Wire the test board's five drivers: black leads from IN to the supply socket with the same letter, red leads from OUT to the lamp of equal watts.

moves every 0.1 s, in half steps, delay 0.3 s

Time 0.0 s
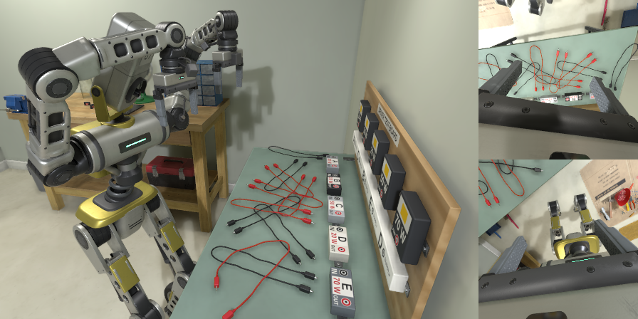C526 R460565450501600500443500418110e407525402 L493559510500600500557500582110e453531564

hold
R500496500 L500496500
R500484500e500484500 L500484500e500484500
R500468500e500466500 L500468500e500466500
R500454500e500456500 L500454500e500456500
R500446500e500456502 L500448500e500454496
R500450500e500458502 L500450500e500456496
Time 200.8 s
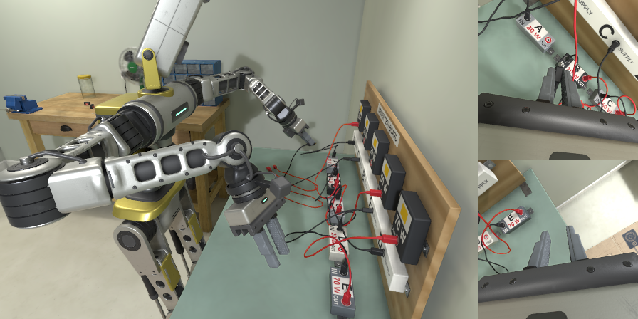C526 R520599350539588473443500418027e431554339 L571614513568573509529484406012e507562575

L515506392492526499500
L515516394492526499500
L520522397490526499500e532512444
L530524402490526499500
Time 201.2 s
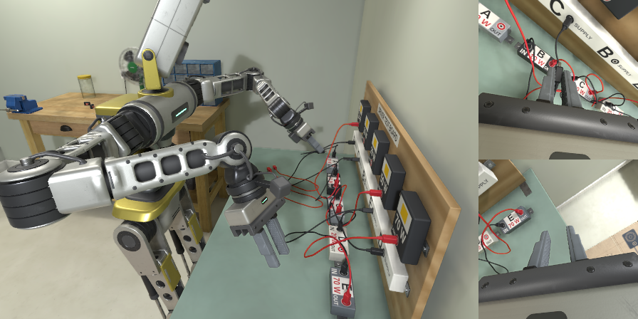C526 R520599350539588473443500418027e431554339 L574612489569572490510477403012e516562565

L541522409492526501500
L549522427492524501500
L555518446492520499500
L551514467494514501500e509506471
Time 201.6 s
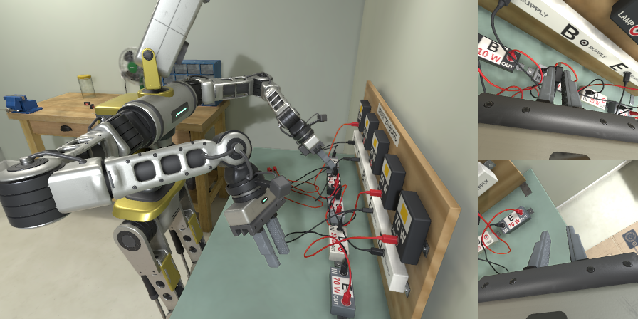C526 R520599350539588473443500418027e431554339 L581618464564571470489470405012e525566548

L542508482496508500500e507500475
L525504493e505500485
hold
hold
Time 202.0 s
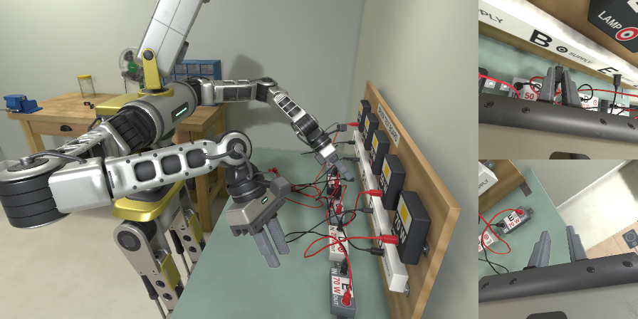C526 R520599350539588473443500418027e431554339 L591620455560569461479466408012e527568542

hold
hold
hold
L506502499
L510502499500500498500
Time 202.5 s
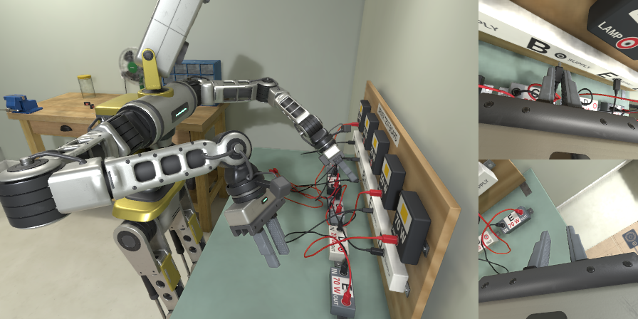C526 R520599350539588473443500418027e431554339 L592621455560569460478466409012e528568540

L512502497
L510500497
L510500497
L512500499
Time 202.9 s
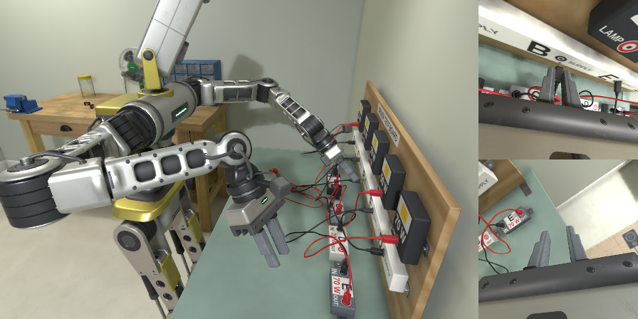C526 R520599350539588473443500418027e431554339 L594621455561568460478466409012e528568540

L516500496
L524500496
L525500493
L527500493
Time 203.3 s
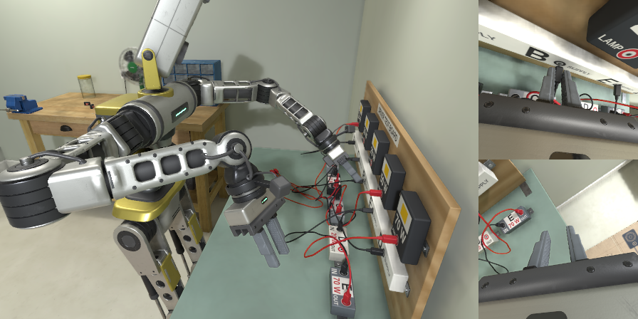C526 R519599350539588473443500418027e431554339 L596621454561568460478466409012e528568538

L529500493
L526500495
L512500499
L498500500
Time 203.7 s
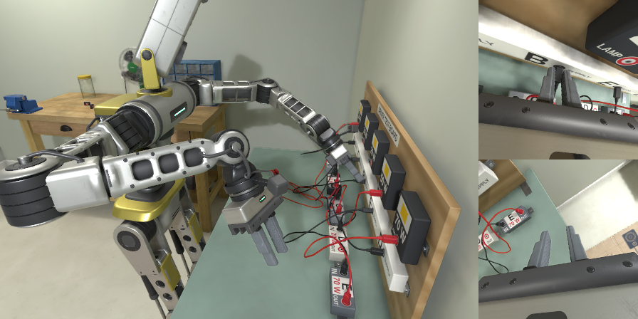C526 R519599350539588473443500418027e431554339 L597621454559570460478466408012e529568536

L496500500
hold
hold
hold
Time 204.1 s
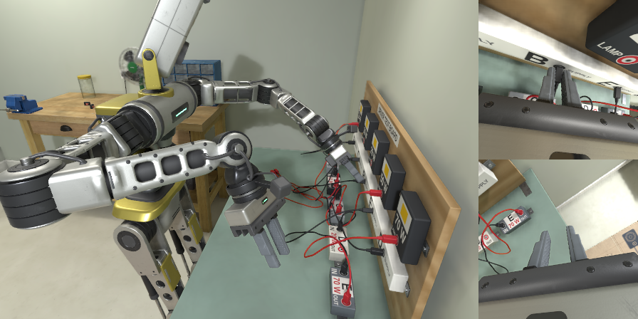C526 R520600350539588473443500418027e431554339 L597621454561568460478466409012e529569537

L502500500500500500504
L506500497500500500512
hold
L498498502
L476484519e495484527
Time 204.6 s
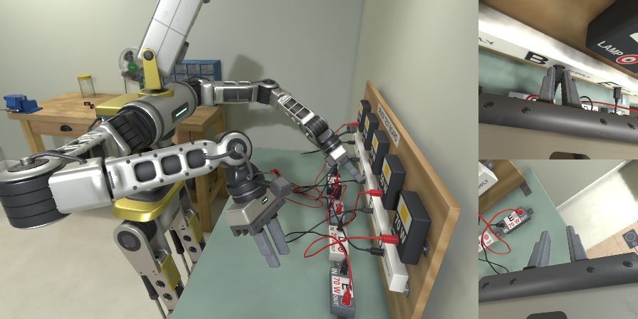C526 R520599350539588473443500418027e431554339 L597621454561568460478466409012e529569537

L455470531496502502500e487474552
L457476531489508511500e482484558
L468488523480514520503
L474494521474514523500
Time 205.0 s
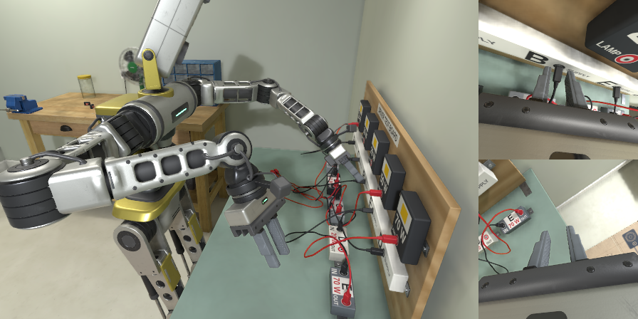C526 R520600350539588473443500418027e431555339 L594619456561568459478466409024e527566543

L474494521472512523500
L472494521472510521500
L472498523470508521500
L472500523468506519500
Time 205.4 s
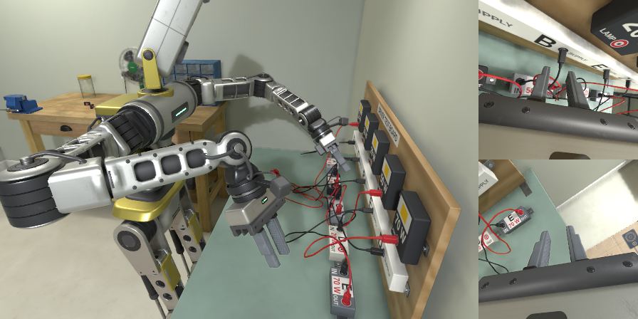C526 R520599350539588473443500418027e431554339 L588616461549569446476451416027e524566551

L472502525468502517500
L472504525468498517500
L472504525468494517500
L473506527467490515500
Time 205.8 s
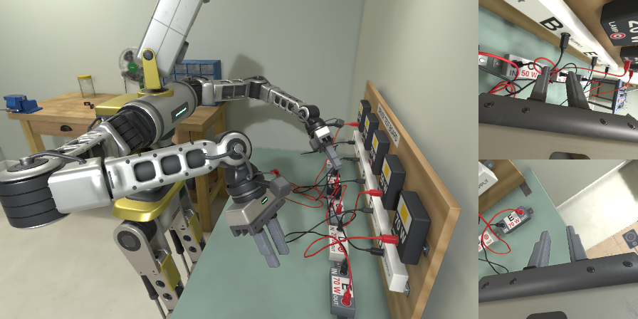C526 R520599350539588473443500418027e431554339 L581615467534559427482428433027e516573563

L473508527469486513500
L473510527471482513500
L473510527473478513500
L475510527475476513500
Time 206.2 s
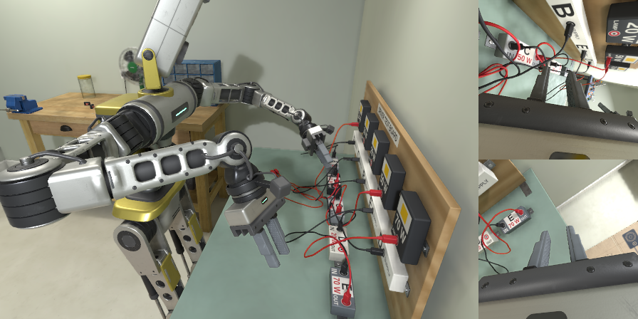C526 R520599350539588473443500418027e431554339 L576616472532546417493414450027e510578570

L476510525477474512500
L476510525481472512500
L477510527485470512500
L477510527487468511500
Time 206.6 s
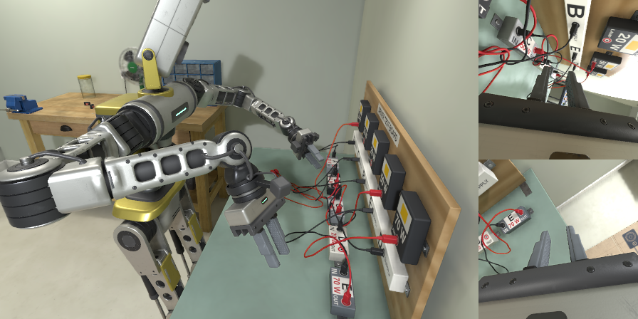C526 R520599350539588473443500418027e431554339 L570618478542532415509405468027e500583577

L479510526489466511500
L481508526493466511500
L481510526497466512500
L481510526499464514500
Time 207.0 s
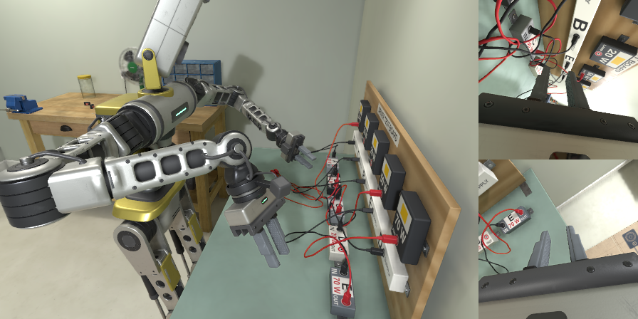C526 R520599350539588473443500418027e431554339 L565621484558527423523404484027e493583582

L483510526501464514500
L483508526505466514500
L483508526507468513500
L485508526508468515500
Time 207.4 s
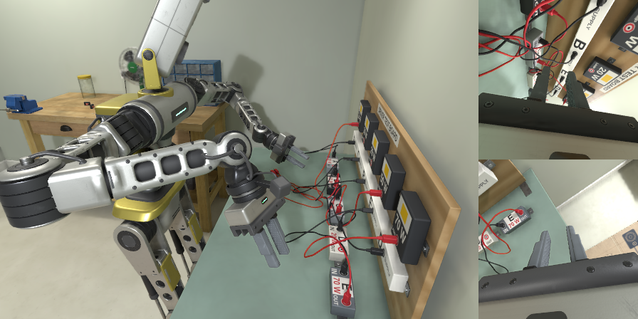C526 R520599350539588473443500418027e431554339 L560623490574531440535406495027e492580584

L485508526510468517500
L485508526512468517500
L487506526512470517500
L489506525514470519500
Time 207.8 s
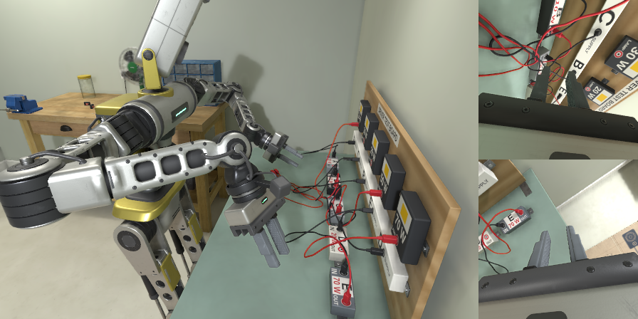C526 R520599350539588473443500418027e431554339 L556624496582541461545411501027e493580583

L487506526514470519500
L487506526514472521500
L489506527516474522500
L489506527516474522500
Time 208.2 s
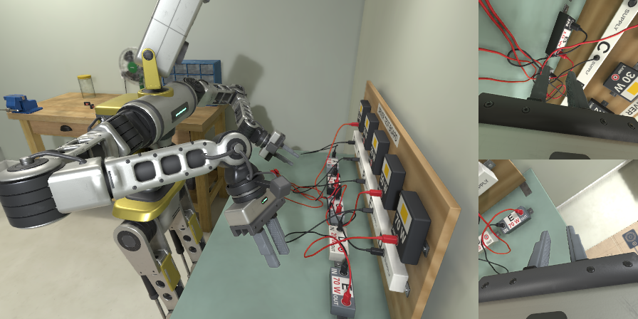C526 R520599350539588473443500418027e431554339 L553626502581557488558419505027e499583578

L489504525516476522500
L489504525517478524500
L491504525517478524500
L490506523517478524500
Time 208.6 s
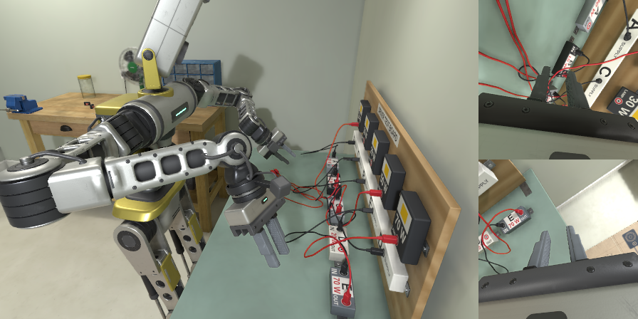C526 R520599350539588473443500418027e431554339 L550627508571570511569428509027e505585573

L488508523517478526500
L488508523517480528500e522496478
L490506521515484527500e520488480
L495504513510490515500e513490489
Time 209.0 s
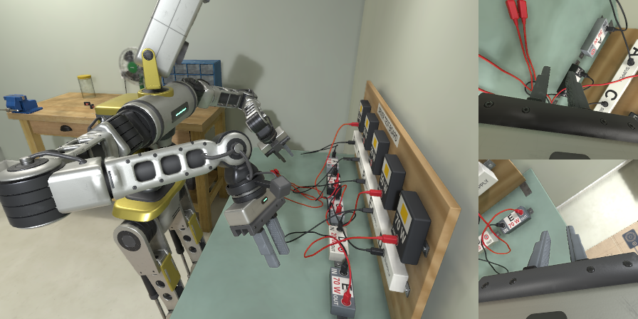C526 R520599350539588473443500418027e431554339 L548628512556578528579439512027e509585569

hold
hold
L495506509505492514500e511488491
L492512517513486525500e520476484
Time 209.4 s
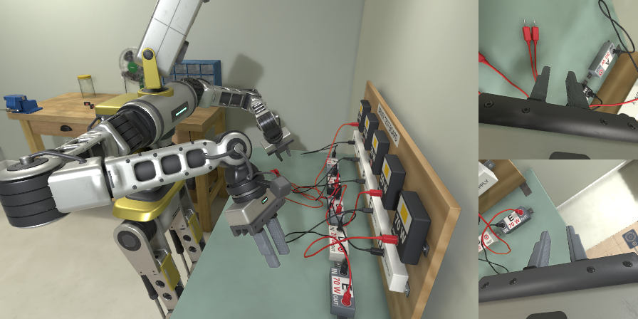C526 R520599350539588473443500418027e431554339 L546630517537582542587453516027e513584564

L492512519513484529500e522472480
L492514519513484531500e522470480
L492516517513486533500e522472478
L491518515511486533500e521480472
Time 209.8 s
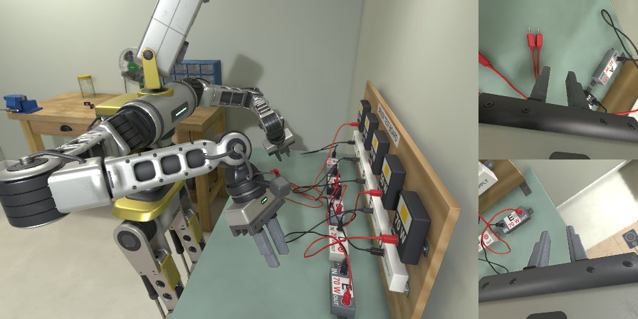C526 R520599350539588473443500418027e431554339 L545631519524583550590462520027e516580561

L493518513511486531500e521480470
L495520511511488531500e521482468
L495524509509490529500e517488470
L497524506506490523500e513496472
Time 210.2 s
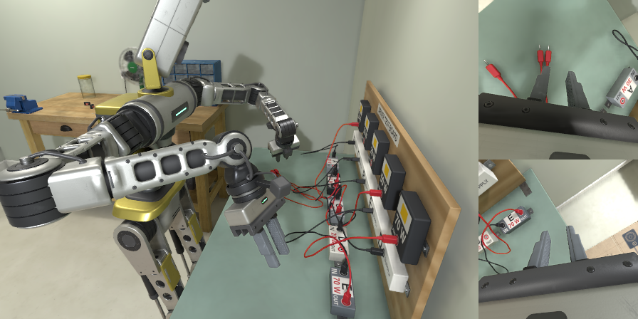C526 R520599350539588473443500418027e431554339 L543635522501581558594480526027e520576557

L498516504503494512500e507498485
hold
hold
L500500500500500500500
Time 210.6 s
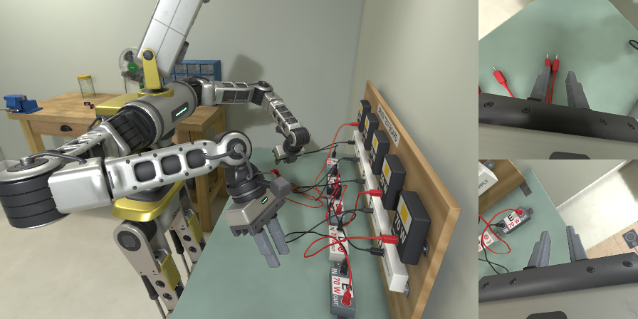C526 R520599350539588473443500418027e431554339 L542639524478575563594499534027e524573550

hold
L498502502500500500473
L496514517e497496508
L491528533e494492517
L488534539e492498519
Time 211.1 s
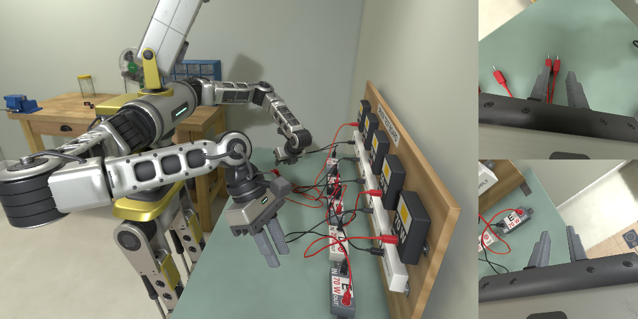C526 R520599350539588473443500418027e431554339 L542640525477574563594500535027e524573550

L488536537
L492530523
L499522506
L502514500
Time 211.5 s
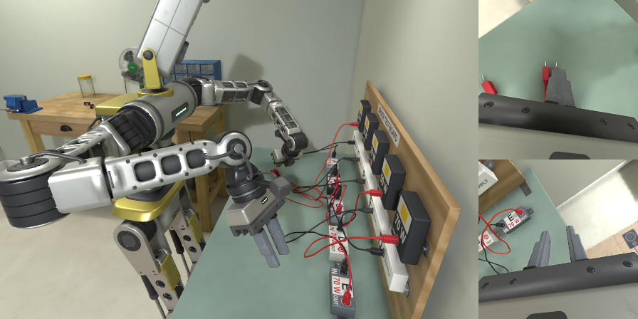C526 R520600350539588473443500418027e431554339 L540646531477574563594500535000e523572553

L500508500
L500504500
L502504502
L508504503
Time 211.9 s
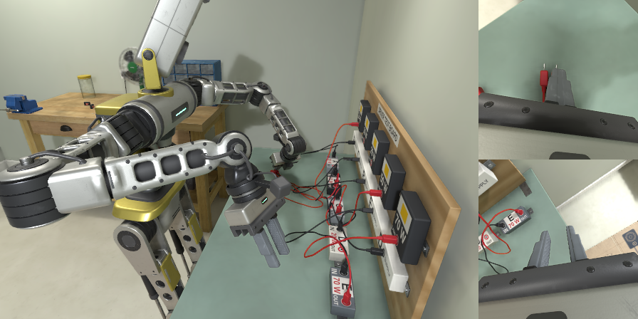C526 R520599350539588473443500418027e431554339 L540650533477574563594500535000e522574554

L515504505
L517504506
L519504508
L521504508
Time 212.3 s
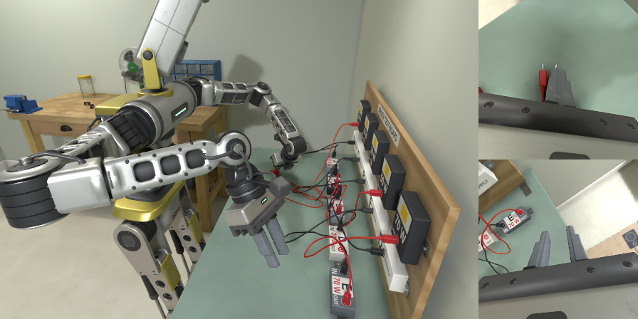C526 R519599350539588473443500418027e431554339 L541650534477574563594500535000e522574553

L519502508
L513492505
L506478499500500500526
L502468482
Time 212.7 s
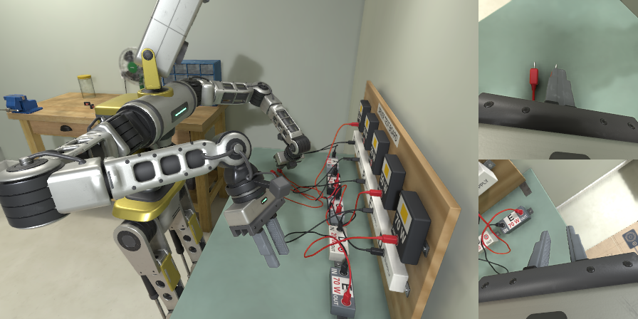C526 R519599350539588473443500418027e431554339 L544650535476574563594500535000e522574553

L500464464
L501466456e515476472
L502470458e515472470
L501480474e508480483
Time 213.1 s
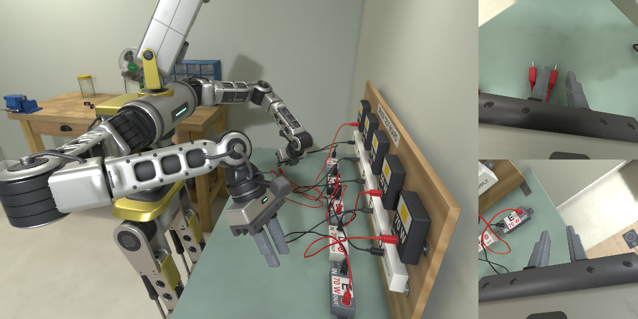C526 R520599350539588473443500418027e431554339 L545645533477574563594500535026e523573553

L499494492e502492496
Le500498500
hold
hold
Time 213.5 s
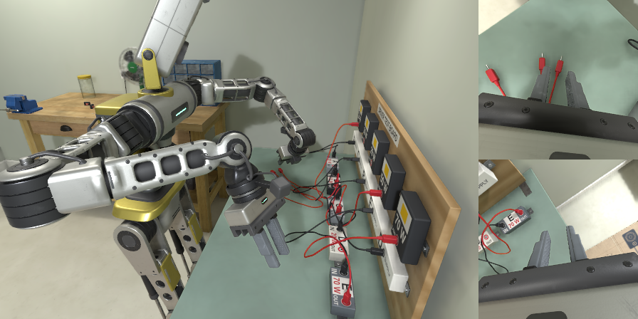C526 R520600350539588473443500418027e431554339 L545640526477574563594500535026e525568547

L498526522500508500500
L494552543500516500500
L494556539500512500500
L496544521
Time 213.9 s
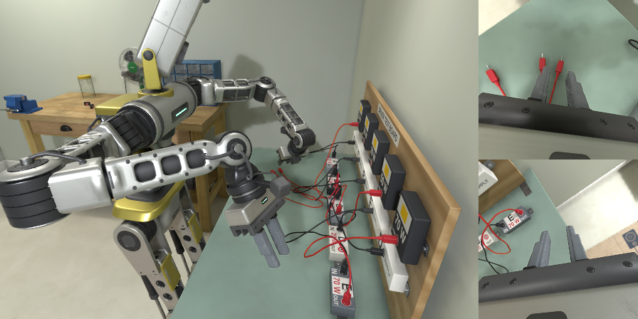C526 R520599350539588473443500418027e431554339 L545641526477574563594500534026e526568547

L497530508
L498518504
hold
L500502500
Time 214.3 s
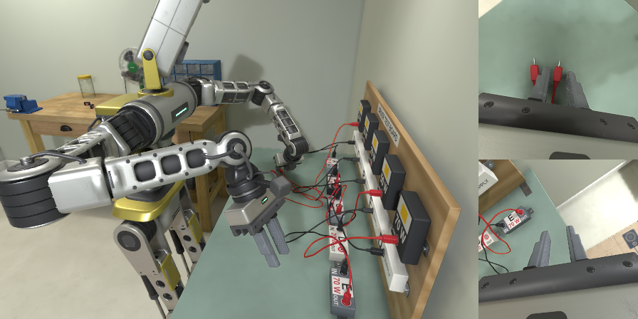C526 R520599350539588473443500418027e431554339 L544652533481574565596500528026e524572551

L500500498500500500474
hold
hold
hold
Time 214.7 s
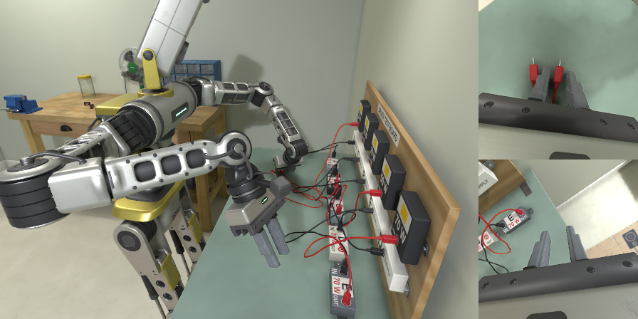C526 R520599350539588473443500418027e431554339 L544653533481574565596500527024e524574550

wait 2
L502474500492496497500
L504448500483494494500
L508440499475490493500
L512444499471488491500e471460553
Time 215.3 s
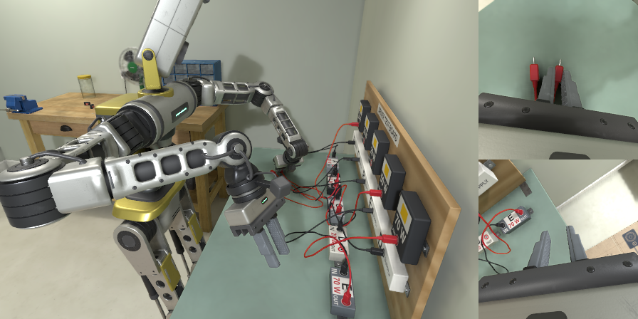C526 R520599350539588473443500418027e431554339 L544653533481574564596500528012e524574550

L518444498469486489500
L522446498469486487500
L528450497469486487500
L534454499471488487500
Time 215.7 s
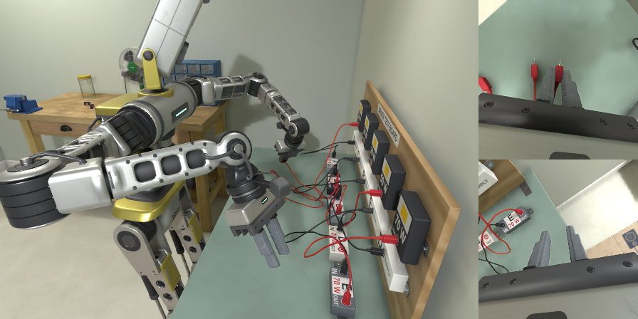C526 R520600350539588473443500418027e431554339 L546640533483587547594500535012e519566561

L542458500470488485500
L546462497470486483500
L550470497470486483500
L554474498472486483500
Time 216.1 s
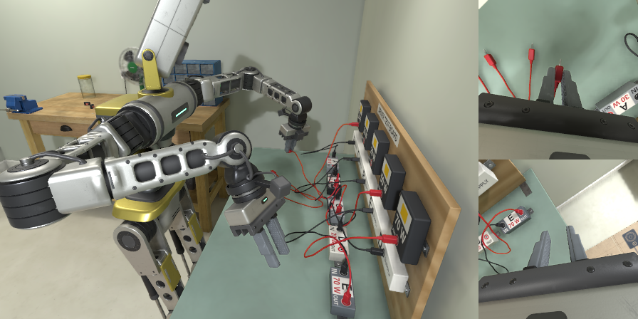C526 R520599350539588473443500418027e431555339 L553629532488597523590500545012e512562570

L556480498472486483500
L556484496472488481500
L558492498472488479500e491502509
L560498498474486479500e493502507
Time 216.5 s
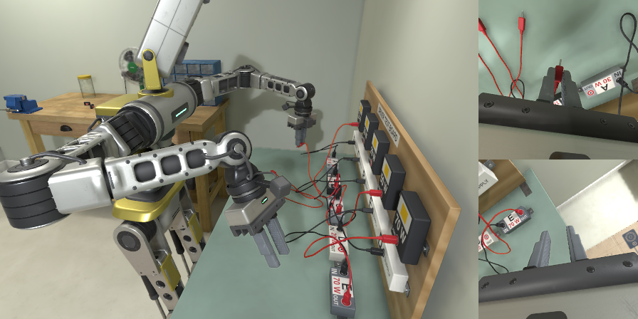C526 R520599350539588473443500418027e431555339 L564622532500600501584500554012e507561575

L560504498474486479500
L558510498474486479500
L556516498473486477500
L556522498475486476500
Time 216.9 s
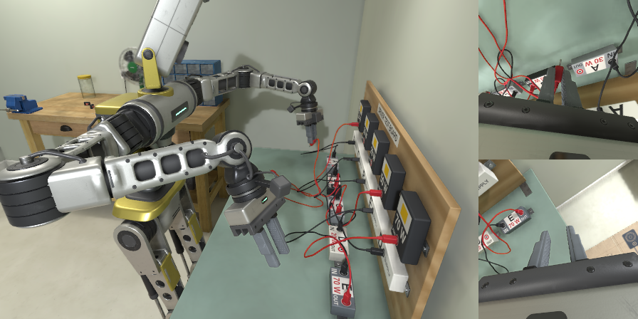C526 R520599350539588473443500418027e431554339 L577621531516597480578500562012e506562576

L552528499475486476500
L548532495477488474500
L542538496477488474500
L538542496477488476500
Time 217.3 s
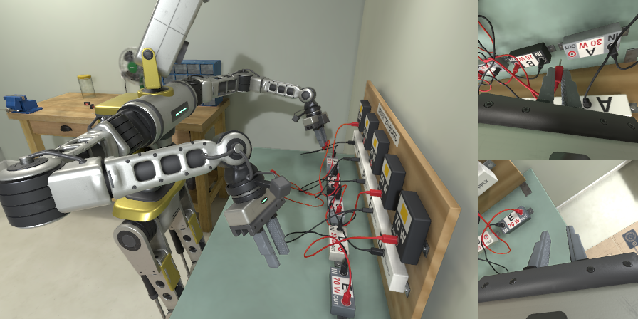C526 R520599350539588473443500418027e431554339 L590625531534587465572500570012e505566577

L530542497482488480500
L520536498488492485500
L510522499495496492500
hold
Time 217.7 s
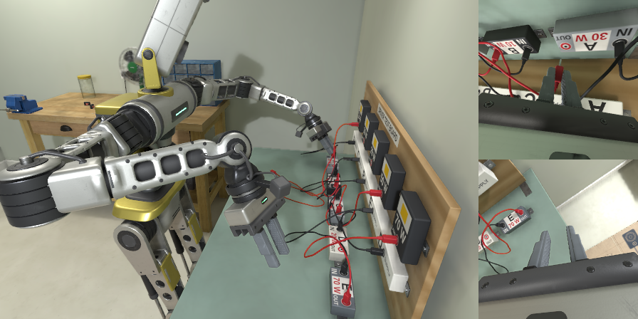C526 R520599350539588473443500418027e431554339 L599634530552573455565500576012e504572577

hold
L498500500500500500500
hold
hold
L500508500
